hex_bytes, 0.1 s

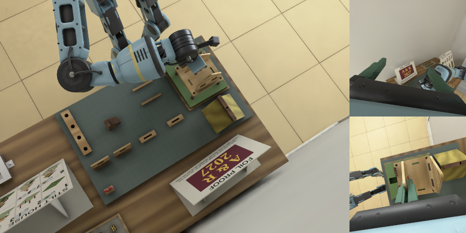R 159 1160 536, 29 94 19, 53 1 -85, 4. L 277 788 645, -8 15 -99, -98 19 11, 110. Base. Camera 1310, 7 96 29, 100 -8 0

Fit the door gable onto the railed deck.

8037FF809800800800FF5800800800800800800000800800800
